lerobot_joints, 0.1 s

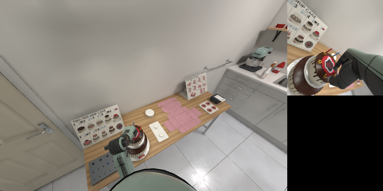R joints -42 -8 131 -32 -89 17, 441 179 1075, 15 -24 -96, 98 20 10, 15, tips 19 32 149, 20 80 150, 8 53 89, -13 49 79. Torso joints 829. Base. Head 13 42. Camera 111 19 1816, 72 17 -67, 22 -97 0
{"j1.pos": -42.4, "j2.pos": -8.4, "j3.pos": 131.3, "j4.pos": -32.1, "j5.pos": -89.4, "j6.pos": 17.1, "grip.pos": 13, "thumb_x.pos": 18.9, "thumb_y.pos": 32.3, "thumb_z.pos": 149.2, "index_x.pos": 20.4, "index_y.pos": 79.6, "index_z.pos": 150.5, "middle_x.pos": 8.1, "middle_y.pos": 52.6, "middle_z.pos": 89.4, "ring_x.pos": -13.2, "ring_y.pos": 48.6, "ring_z.pos": 79.2, "t1.pos": 828.8, "forward.pos": 0.0, "left.pos": 0.0, "turn_left.pos": 0.0, "pan.pos": 12.9, "tilt.pos": 42.0}

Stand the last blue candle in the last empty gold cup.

{"j1.pos": -42.7, "j2.pos": -6.7, "j3.pos": 134.1, "j4.pos": -32.1, "j5.pos": -93.1, "j6.pos": 14.5, "grip.pos": 12, "thumb_x.pos": 19.1, "thumb_y.pos": 32.4, "thumb_z.pos": 149.2, "index_x.pos": 20.5, "index_y.pos": 78.9, "index_z.pos": 150.1, "middle_x.pos": 8.1, "middle_y.pos": 52.7, "middle_z.pos": 89.6, "ring_x.pos": -13.2, "ring_y.pos": 48.6, "ring_z.pos": 79.3, "t1.pos": 828.8, "forward.pos": -0.1, "left.pos": 0.0, "turn_left.pos": 0.0, "pan.pos": 12.8, "tilt.pos": 42.1}
